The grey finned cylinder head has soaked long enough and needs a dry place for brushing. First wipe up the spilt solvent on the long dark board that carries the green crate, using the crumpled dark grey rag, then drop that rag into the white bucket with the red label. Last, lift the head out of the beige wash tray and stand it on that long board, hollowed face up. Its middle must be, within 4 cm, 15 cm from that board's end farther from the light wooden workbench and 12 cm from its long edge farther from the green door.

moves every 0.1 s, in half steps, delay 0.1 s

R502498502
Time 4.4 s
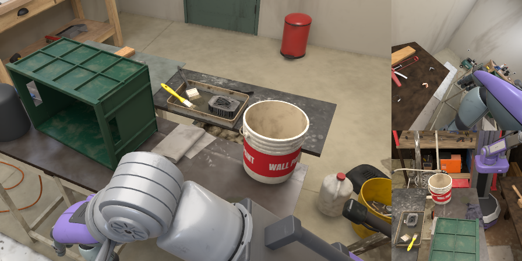C542 R456617309500600500411500545093t515490622i521603619m504605623r487605619l472601598e502582297

R507510517500510500500t500504500i500497501m500496500r500496500l500498501
R511530541500524500500t500505500i500496501m500495500r500495500l500497502
R517552565500538500500i500496501m500495500r500495500
R520562582500546500500t500504500m500495500r500496500
R521568588500552500500t500504500m500496500r500497500l500497501
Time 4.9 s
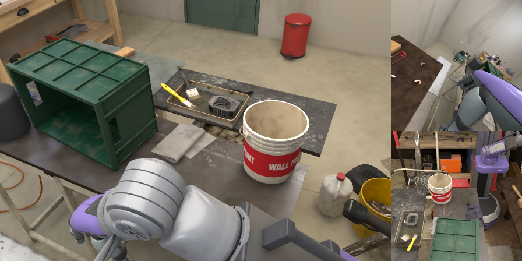C542 R458624319500600500422500562089t515495622i521599620m504600623r488600620l472599600e502588300

R521570590500554500500r500498500l500497501
R521572592502556500500i500499501
R523570592502554500500t500501500i500496501l500501500
R523570592502554500500i500497501l500500501
R521570590502554498500
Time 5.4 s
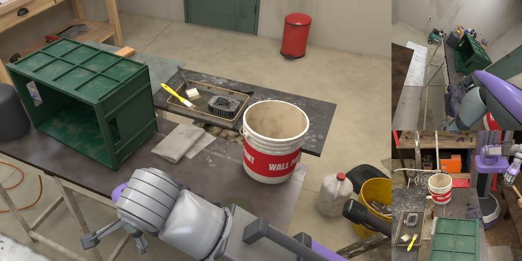C542 R463643342500600499459501591083t515499622i521596621m504597623r488597620l471597601e500604311

R521570590502556498500
R521570590502554500500
R523570592500554500500
R523570592500554500500
R521570590502554498500
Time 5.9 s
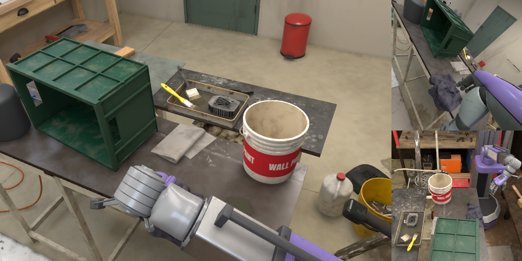C542 R469662365500600499507501600082t515499622i521596621m504597623r488597620l472595602e493619327

R521570590502554498500
R521570590502554500500
R521570590500554500500
R521572592500556498500
R521570590502554498500
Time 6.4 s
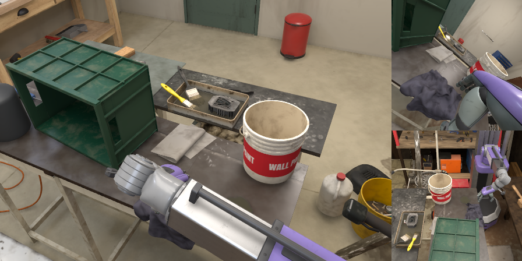C542 R474683391500600499557501582082t515499622i521596621m504597623r488597620l472595602e483637354

R520562580502548500500
R517548565500538500500
R511530543500526500500
R507512519
hold
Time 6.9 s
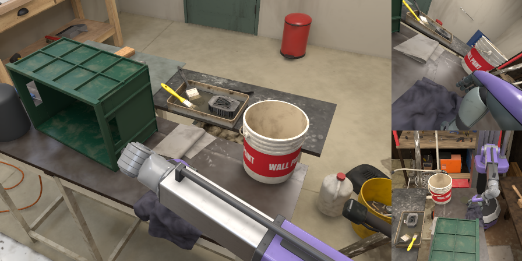C542 R478694405500600499579501562082t515499622i521596621m504597623r488597620l472595602e478646370

R502498498
hold
hold
hold
R502496500
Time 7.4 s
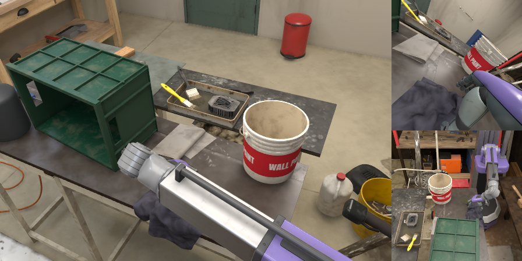C542 R478694405500600499579500562082t515499622i521596621m504597623r488597620l472595602e478646371

hold
hold
R502502498
R502522500500496500500
R502544502500492500500
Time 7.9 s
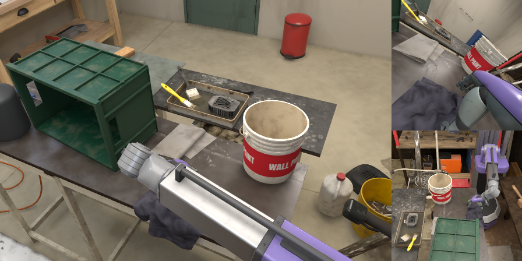C542 R478696405500600500578500563082t515499622i521596621m504597623r488597620l472595602e479648370

R502562504502490500500
R502568504502490500500
R502554502500492500500
R502536500
R502524500
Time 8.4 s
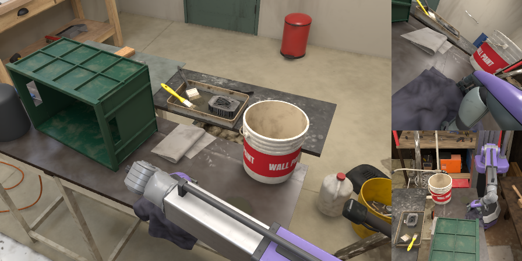C542 R478710406500600500573500568082t515499622i521596621m504597623r488597620l472595602e480660370

R502516500
R502508500
hold
hold
hold
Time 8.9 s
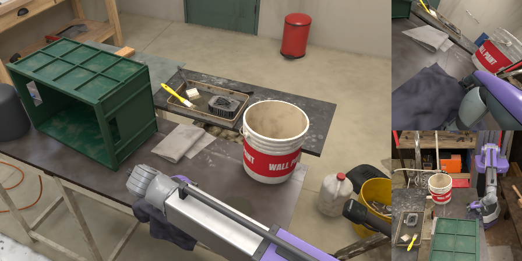C542 R478712406500600500573500568082t515499622i521596621m504597623r488597620l472595602e480662370

hold
hold
Rt500501500i500499500m500498500l500499500
Rt500505500i500495501m500495500r500496500l501496502
Ri500497501l500498501
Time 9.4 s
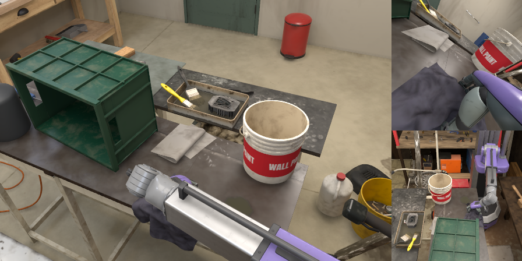C542 R478712406500600500573500568082t515499622i521595622m504596623r488597620l472595602e480662370

Rt500505500m500494500r500496500
Rt500505500i500496501m500494500r500496500l500498501
R502506500m500494500r500496500l500496501
Rt500505500i500495500m500494500r500496500l500496501
Ri500495500m500494500r500496500
